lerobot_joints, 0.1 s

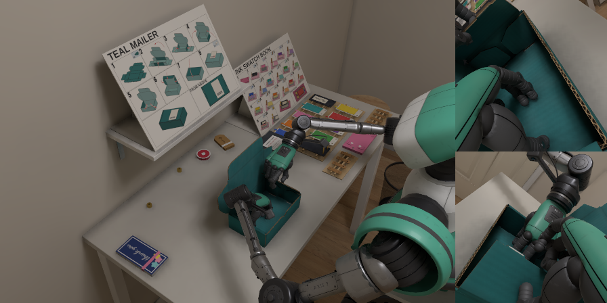R joints 55 40 -53 92 104 -65 -59, 481 -48 101, -1 30 -96, -1 95 30, 28, tips 16 17 107, 16 76 108, 6 44 75, -10 41 66, -22 39 60. L joints 46 28 -45 88 75 -76 -53, 483 51 17, 0 0 -100, 0 100 0, 49, tips 14 -15 125, 24 -79 125, 6 -79 125, -10 -40 66, -21 -39 60. Torso joints 254. Base. Camera -14 855 1112, 47 -60 -64, -80 -60 -1
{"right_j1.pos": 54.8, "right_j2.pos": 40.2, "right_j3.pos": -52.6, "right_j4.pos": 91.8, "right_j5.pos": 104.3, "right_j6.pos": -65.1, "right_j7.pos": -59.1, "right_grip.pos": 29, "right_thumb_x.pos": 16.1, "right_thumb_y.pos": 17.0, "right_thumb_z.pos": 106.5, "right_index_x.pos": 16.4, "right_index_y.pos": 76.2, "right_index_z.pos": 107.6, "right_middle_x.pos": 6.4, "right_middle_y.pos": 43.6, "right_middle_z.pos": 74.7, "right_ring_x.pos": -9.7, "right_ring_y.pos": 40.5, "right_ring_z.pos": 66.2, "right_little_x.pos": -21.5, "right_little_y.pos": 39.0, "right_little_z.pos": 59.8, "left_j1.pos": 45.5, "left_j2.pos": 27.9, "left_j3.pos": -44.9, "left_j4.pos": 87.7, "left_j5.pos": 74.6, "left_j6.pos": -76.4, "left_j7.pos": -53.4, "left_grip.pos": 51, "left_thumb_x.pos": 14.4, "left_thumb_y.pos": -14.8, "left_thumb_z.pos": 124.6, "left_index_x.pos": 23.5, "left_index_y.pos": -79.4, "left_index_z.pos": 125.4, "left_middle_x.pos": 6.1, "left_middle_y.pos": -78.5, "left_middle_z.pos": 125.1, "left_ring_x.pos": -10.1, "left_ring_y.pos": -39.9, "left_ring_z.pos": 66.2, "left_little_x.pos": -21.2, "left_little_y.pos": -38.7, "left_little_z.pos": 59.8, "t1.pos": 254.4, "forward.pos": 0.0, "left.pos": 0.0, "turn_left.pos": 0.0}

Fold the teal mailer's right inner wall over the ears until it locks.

{"right_j1.pos": 50.5, "right_j2.pos": 37.0, "right_j3.pos": -52.0, "right_j4.pos": 88.0, "right_j5.pos": 109.1, "right_j6.pos": -60.2, "right_j7.pos": -66.4, "right_grip.pos": 28, "right_thumb_x.pos": 16.2, "right_thumb_y.pos": 17.5, "right_thumb_z.pos": 106.6, "right_index_x.pos": 16.3, "right_index_y.pos": 76.4, "right_index_z.pos": 107.3, "right_middle_x.pos": 6.4, "right_middle_y.pos": 42.8, "right_middle_z.pos": 74.4, "right_ring_x.pos": -9.8, "right_ring_y.pos": 40.2, "right_ring_z.pos": 66.6, "right_little_x.pos": -21.2, "right_little_y.pos": 39.0, "right_little_z.pos": 58.9, "left_j1.pos": 44.8, "left_j2.pos": 27.7, "left_j3.pos": -45.3, "left_j4.pos": 86.1, "left_j5.pos": 74.3, "left_j6.pos": -75.5, "left_j7.pos": -54.8, "left_grip.pos": 35, "left_thumb_x.pos": 14.1, "left_thumb_y.pos": -21.7, "left_thumb_z.pos": 123.6, "left_index_x.pos": 22.8, "left_index_y.pos": -75.8, "left_index_z.pos": 125.4, "left_middle_x.pos": 6.1, "left_middle_y.pos": -78.7, "left_middle_z.pos": 125.1, "left_ring_x.pos": -10.2, "left_ring_y.pos": -39.9, "left_ring_z.pos": 66.0, "left_little_x.pos": -20.8, "left_little_y.pos": -38.6, "left_little_z.pos": 59.9, "t1.pos": 254.4, "forward.pos": 0.1, "left.pos": 0.0, "turn_left.pos": 0.0}
